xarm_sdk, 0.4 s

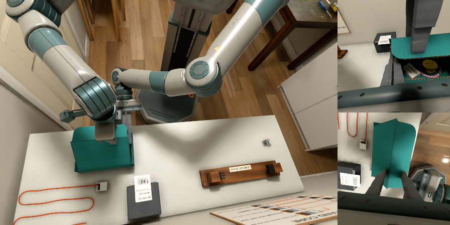R 640 -133 167, 3 2 -100, -92 -40 -3, 48. L 629 -84 88, 83 40 -40, 45 -89 4, 2. Base. Camera 780 21 782, -43 2 -90, -27 95 15
right.set_servo_cartesian([640.1, -132.5, 167.5, -178.0, 0.3, -66.3])
right.set_gripper_position(318)
left.set_servo_cartesian([629.5, -84.2, 87.5, 174.3, -66.5, 31.8])
left.set_gripper_position(12)
base.move(0.0, 0.0, 0.0)

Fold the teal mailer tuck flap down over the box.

right.set_servo_cartesian([640.4, -132.5, 167.1, -177.9, 0.3, -66.3])
right.set_gripper_position(317)
left.set_servo_cartesian([629.5, -84.0, 87.3, 174.4, -66.8, 31.7])
left.set_gripper_position(125)
